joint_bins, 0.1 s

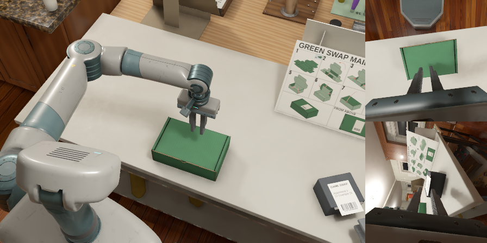R joints 35 70 -79 63 26 61 -48, 597 -535 93, 72 68 -11, -8 -7 -99, 30. L joints 85 23 -93 96 85 -85 82, 609 63 167, 0 0 -100, -16 99 0, 22. Torso joints 779. Base. Camera -70 -306 1299, 49 31 -82, 52 -85 -1

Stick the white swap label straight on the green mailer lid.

130 125 129 127 127 125 129 60 128 128 128 129 128 128 128 44 128 128 128 128
